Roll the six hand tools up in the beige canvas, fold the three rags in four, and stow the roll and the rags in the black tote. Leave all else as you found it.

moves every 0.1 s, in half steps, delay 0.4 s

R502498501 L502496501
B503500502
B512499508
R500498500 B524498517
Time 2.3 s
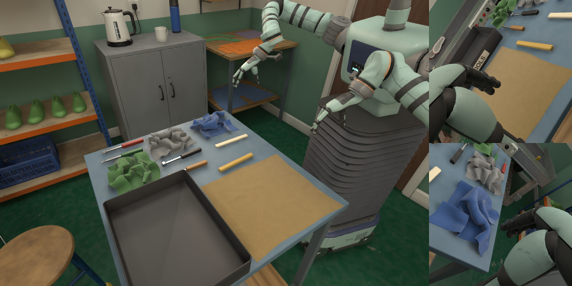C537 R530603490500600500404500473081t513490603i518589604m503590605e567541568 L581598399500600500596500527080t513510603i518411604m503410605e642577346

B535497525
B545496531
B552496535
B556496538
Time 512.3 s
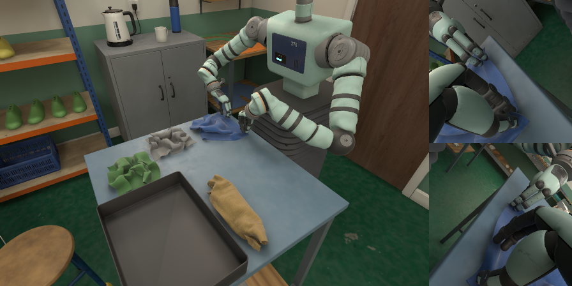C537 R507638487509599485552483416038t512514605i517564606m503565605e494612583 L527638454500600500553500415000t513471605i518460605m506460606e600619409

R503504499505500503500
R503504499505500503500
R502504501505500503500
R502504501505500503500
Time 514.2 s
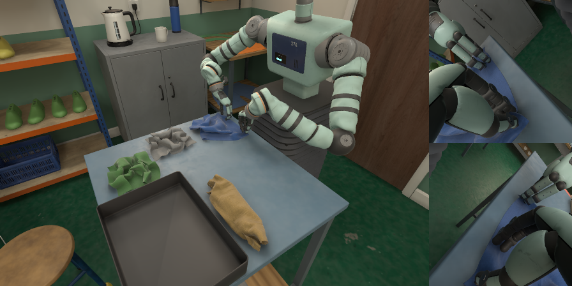C537 R507639487500600499553499415036t513513605i517561606m503561605e489608577 L527638454500600500553500415000t513471605i518460605m506460606e600619409

R503504495t500506500i500494500m500495500
R503504495t500507500i500493500m500495500
R505504496t500507500i500493500m500494500
R505504496t500507499i500493499m500494499
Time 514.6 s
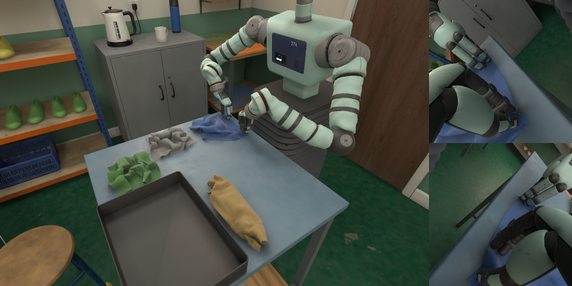C537 R508639486500600499553499415026t512517605i517555606m503556605e489608576 L527638454500600500553500415000t513471605i518460605m506460606e600619409

R505504496t501507500i500492499m500494500
R505504496t501507500i500493499m500495500
R505504496i500494498m500495500
Rt500503499i500495498m500494499
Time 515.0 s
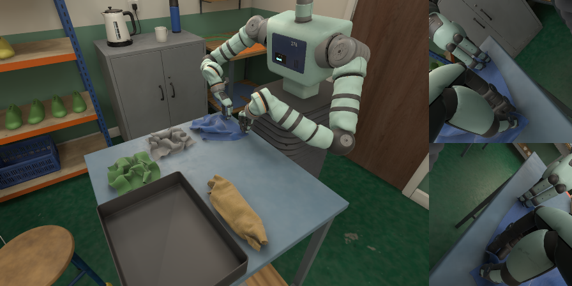C537 R509639484500600499552499415013t512523605i517548606m503549606e489609575 L527638454500600500553500415000t513471605i518460605m506460606e600619409

R504504498m500494500
Rt501511497m500499499
R503502499t502521493i499491496m501497497
Rt503529488i498486493m501494495
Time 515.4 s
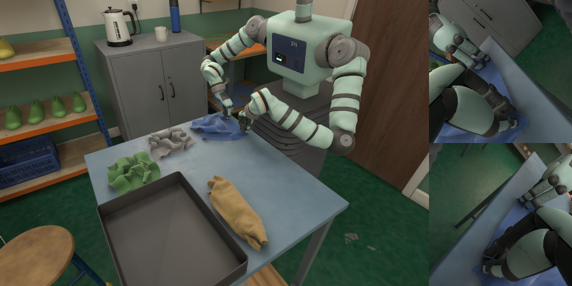C537 R509639483500600499552499415002t512527605i518541605m503542605e489609573 L527637454500600500553500415000t513471605i518460605m506460606e600619409

R502500501t503529487i497484492
hold
hold
Rm501492496
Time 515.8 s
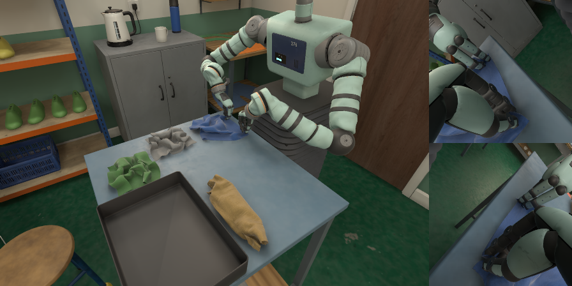C537 R510639483500600499552499415000t513530605i519541605m503541605e489609573 L526638454500600500553500415000t513471605i518460605m506460606e600619409

Ri497483491
R502492501501498498500t503528487e502502497 L502492501501500498500
R501482503m502492496 L502482501502500497500
R500468504502500497500i497482491 L503472502502500497500
R501456506505500496500 L506466506503500495500
R499446509505500496500t503528486 L505456510504500493500
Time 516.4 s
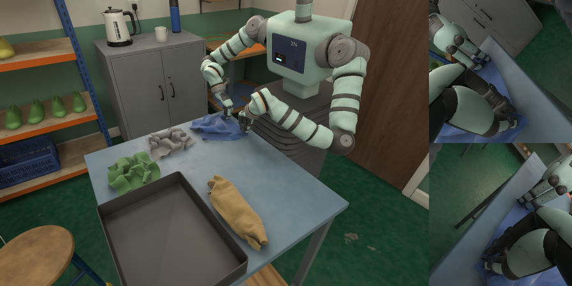C537 R510639483501600499553499415000t513531605i518541605m502541605e489609573 L527637454500600500553500415000t513471605i518460605m506460606e600619409

R501440513504500493500t503529486m502491495 L504446512504500493500e471474482
R503438518504500493500 L504442517503500495500
R503438521504500493500 L504440519503500495500
R503438521503500495500 L505438522503500495500
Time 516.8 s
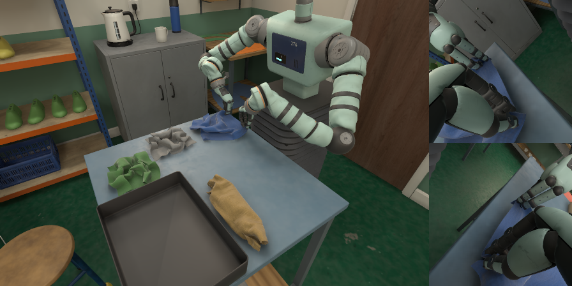C537 R510632484503600502553500415000t513531605i518541605m502541605e486605572 L527631455504600502553500415000t513471605i518460605m506460606e598615406

R502438523503500495500 L505438522504500493500
R502438523504500493500e486460508 L504438519504500493500
R503438521504500493500e487462506 L504438519503502495500
R505438522503498495500i497481490e489458507 L505438522505502496500
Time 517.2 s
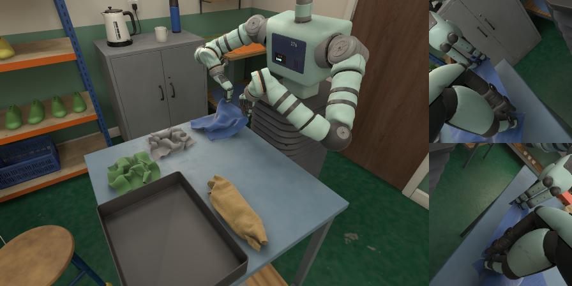C537 R510618488508600505553500415000t513531605i518541605m502541605e481596573 L528619459508600505553500415000t513471605i518460605m506460606e591608402

R505438522503498495500e490456508 L506438520505500496500
R506438520503500495500e490456508 L509438520503500495500
R509438520e491458506 L509438520
R511438521501500498500 L510436518501500498500
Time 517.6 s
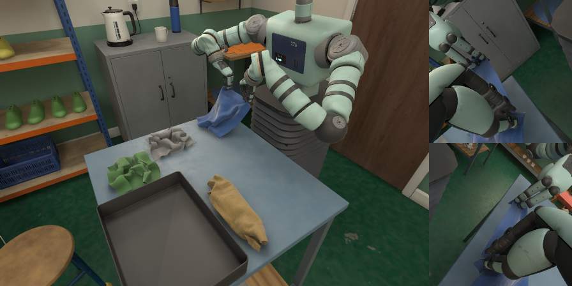C537 R510605492512599507553500415000t513531605i518541605m502541605e477586575 L528606464512599507553500415000t513471605i518460605m506460606e583598398

R512438519 L513436517e475456498
R512440519 L514438518
R512442519 L513442517
R511448516 L511448516
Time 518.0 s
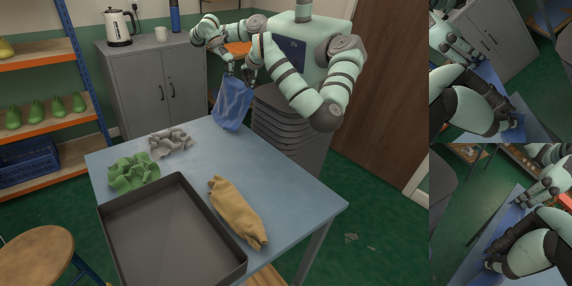C537 R512592497514599509553500415000t513531605i518541605m502541605e475576577 L530592468515599509553500415000t513471605i518460605m506460606e576587397

R509456513 L510456514
R506466509 L506466509
R506476506 L504478505
R502488504 L505488503
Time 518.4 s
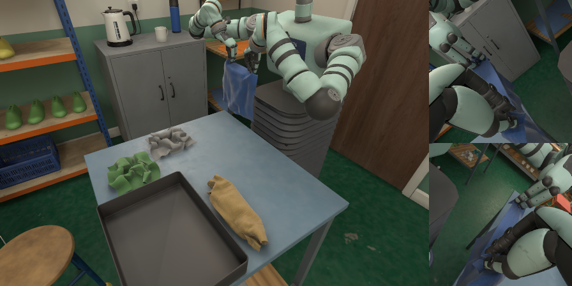C537 R514579501514599509553500415000t513531605i518541605m502541605e474566579 L532579472515598509553500415000t513471605i518460605m506459606e571576396

L504494500
hold
hold
hold
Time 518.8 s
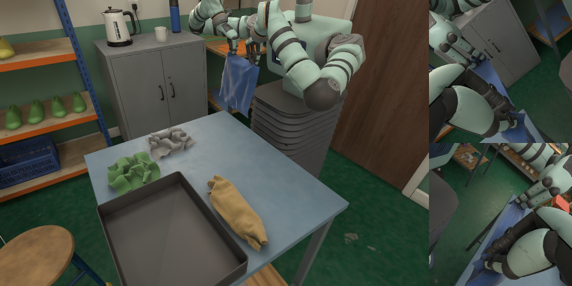C537 R515573503514599509553500415000t513531605i518541605m502541605e474561580 L533574474515598509553500415000t513471605i518460605m506459606e568570396

hold
hold
hold
hold
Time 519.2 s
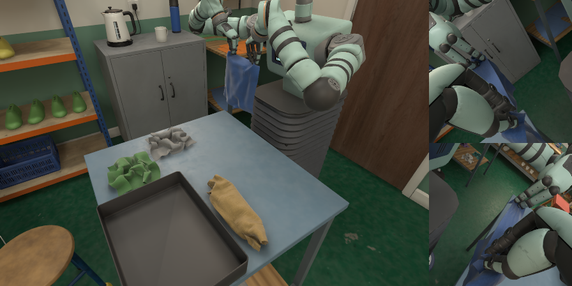C537 R515573503515599509553500415000t513531605i518541605m502541605e474561580 L533573474515598509553500415000t513471605i518460605m506459606e568569396

hold
hold
hold
hold
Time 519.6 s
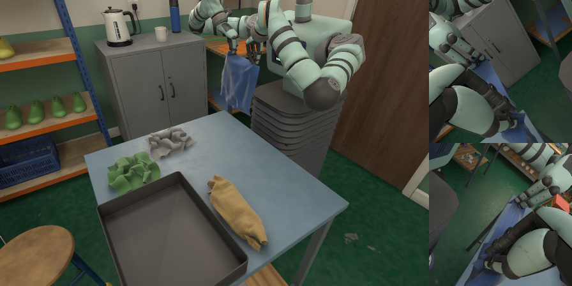C537 R515573503515599509553500415000t513531605i518541605m502541605e474561580 L533573474515598509553500415000t513471605i518460605m506459606e568569396

hold
hold
hold
hold
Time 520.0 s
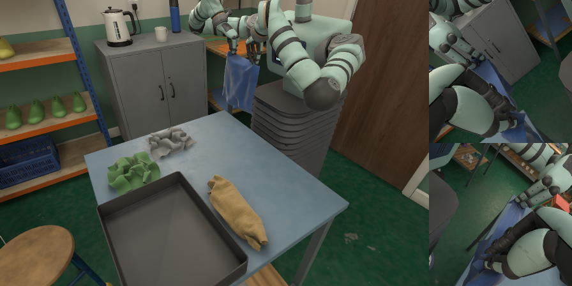C537 R515573503515599509553500415000t513531605i518541605m502541605e474561580 L533573474515598509553500415000t513471605i518460605m506459606e568569396

hold
R504506498 L504508498
R507518497501500498500 L505518496
R508530495 L509530494501500498500e513538499
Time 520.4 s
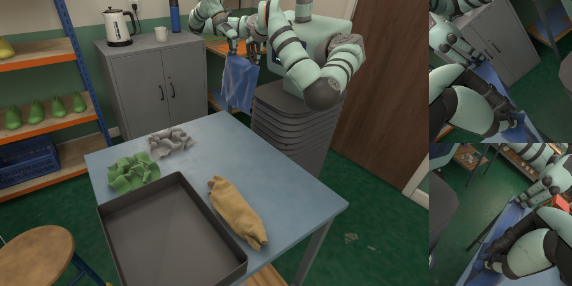C537 R515573503515599509553500415000t513531605i518541605m502541605e474561580 L533573474515598509553500415000t513471605i518460605m506459606e568569396

R509540494501500498500 L510540492502500497500
R507546493503500499500 L508546491
R506550490501500498500 L506548490501500498500
R499548487502500497500 L499548487502500497500
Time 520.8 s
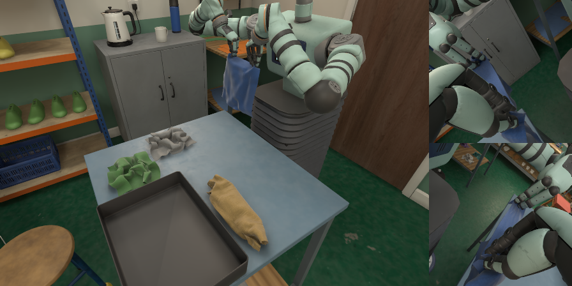C537 R516577502516598509553500415000t513531605i518541605m502541605e474563580 L534577473515598510553500415000t513471605i518460605m506459606e570573396

R490544486e503544488 L491546485
R480542483501500498500 L481542481501500498500
R472540480501500498500 L473538479502500497500
R468536480501500498500 L469536478e503534514
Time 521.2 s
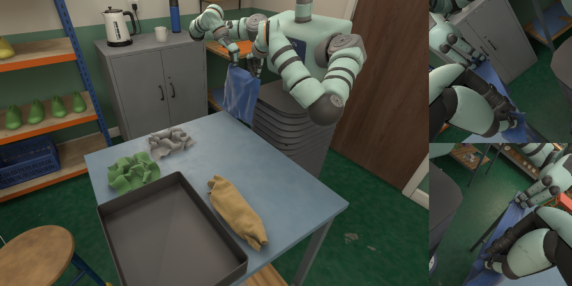C537 R517588500518598511553500415000t513531605i518541605m502541605e475571579 L535588471518598511553500415000t513471605i518460605m506459606e575583396

R466536479501500498500 L466536479501500498500e500534514
R466536479503500499500 L464534478501500498500e499526513
R464534478503500499500 L465532476501500498500e497522512
R463532477501500498500 L464532475e496520514
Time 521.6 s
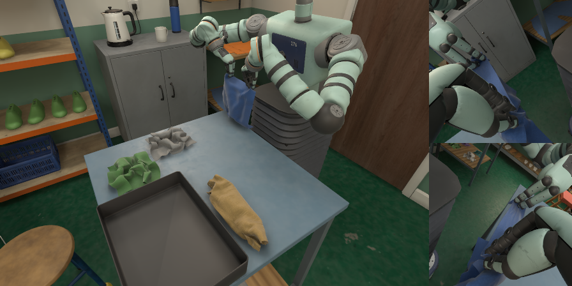C537 R512596496520597512553500415000t513531605i518541605m502541605e475577577 L530596467520597513553500415000t513471605i518460605m506459606e577588396

R463530477 L464530475500500500500e491516514
R461528476 L462526474e489512514
R461526476 L459526474
R459524474 L459524474
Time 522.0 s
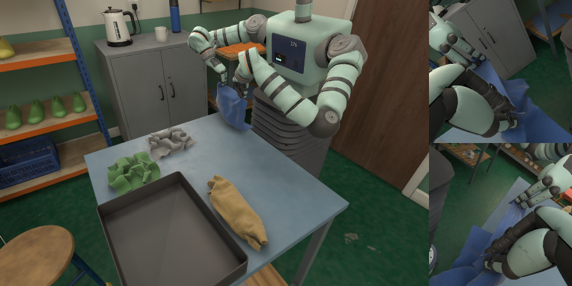C537 R503604491522597514553500415000t513531605i518541605m502541605e476583572 L521605462522597514553500415000t513471605i518460605m506459606e576595400

R459524474 L460522473
R459524474 L460522473
R459522474 L459522474
R459522474 L459522474
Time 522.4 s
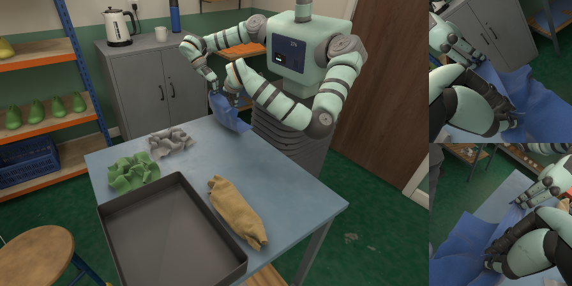C537 R495609486522597514553500415000t513531605i518541605m502541605e476586569 L513610457522596514553500415000t513471605i518460605m506459606e575597402

R459522474 L460524473
R463522477 L464522475
R468520480 L467518477
R476514485 L475512484
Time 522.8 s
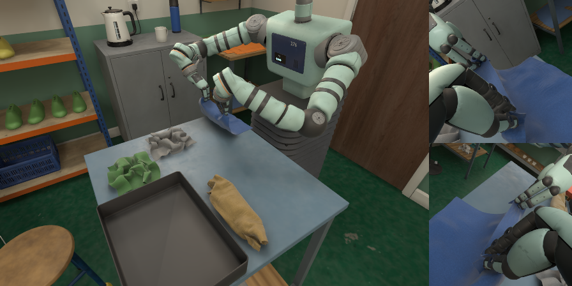C537 R486615480522596514553500415000t513531605i518541605m502541605e476588563 L504615451522596514553500415000t513471605i518460605m506460606e571597405

R485508490 L485508490
R492504497 L493504496
hold
L503496499
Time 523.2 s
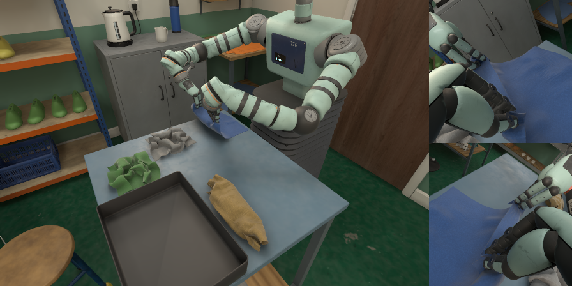C537 R478619475522597514553500415000t513531605i518541605m502541605e477589556 L496620446522596514553500415000t513471605i518460605m506460606e566597408

R502496501
hold
R503498502 L504498500
R510498506499498502500 L510500506e504512505
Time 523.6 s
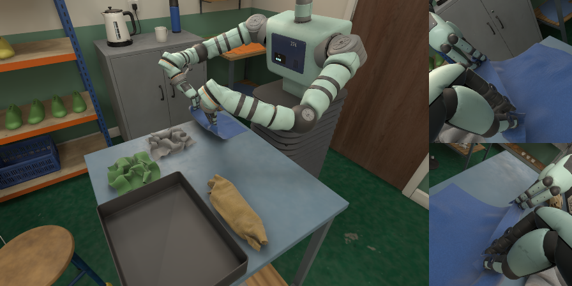C537 R476621474522597513553500415000t513531605i518541605m502541605e477589554 L494621445522597514553500415000t513471605i518460605m506460606e564597410

R518500513498498503500 L519500514498498503500
R524502522497498505500 L527500521496498507500
R529502525496498507500 L533502526496498507500
R532502527496498507500 L537502528496498507500
R533502530496496507500 L536504530496498507500
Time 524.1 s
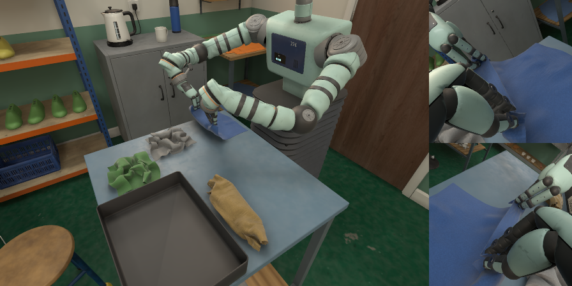C537 R477621474521597513553500415000t513531605i518541605m502541605e477589555 L495621446522597514553500415000t513471605i518460605m506460606e565598410

R533504530495496508500 L536506530496498507500
R532508527495498508500 L536508530496496507500
R530512528495496508500 L537510528493496507500
R530514528495496508500e517524530 L535514527493496507500e527530510
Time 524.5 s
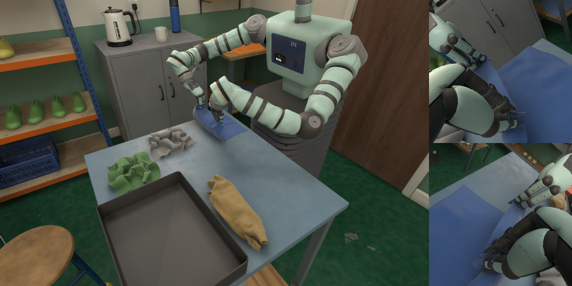C537 R482622479516598510554500416000t513531605i518541605m502541605e478592562 L501622451516598511554500416000t513471605i518460605m506460606e571602408

R528516527495496508500 L532518527495496508500
R526520526495496508500 L532518527494496510500
R525520525495496508500 L532518527494496510500
R524520522495496508500 L529520525493498507500
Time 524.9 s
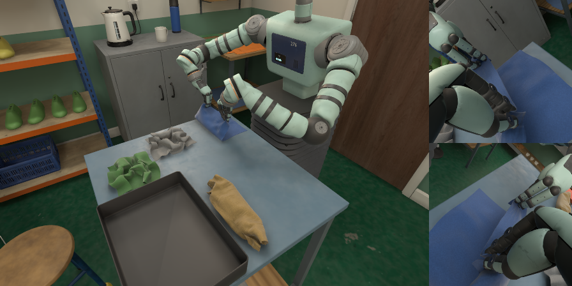C537 R489624485510599506556500417000t513531605i518541605m502541605e480595570 L508624457510599507557500418000t513471605i518460605m506459606e577607408

R520518517496496507500 L523518519495498504500
R515516514497496505500 L518516513498498503500
R513514513497498505500 L516516512497498505500
R513514513 L515516510
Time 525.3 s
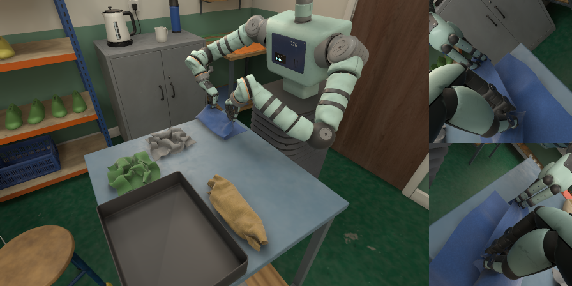C537 R494629490503600502559500419000t513531605i518541605m502541605e484600577 L514629463502600502560500420000t513471605i518460605m506459606e584614410

R512516510498498503500 L515516510498500503500
R511516509498498503500 L514516509498498503500
R509514508498498503500 L512514507496498502500
R507510507 L510510506
